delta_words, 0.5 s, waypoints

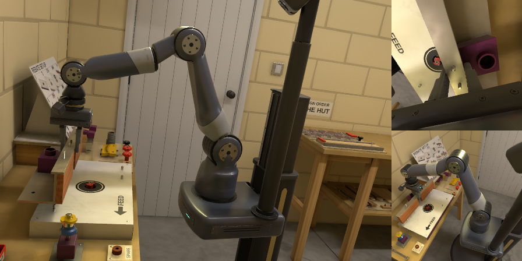R -323 374 994, 0 100 0, -98 0 -18, 30. Base. Camera 542, 4 26 96, 99 -15 0

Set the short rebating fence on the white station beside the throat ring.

R right 49 down 11 away 17 cw 1 close 28 B500500500
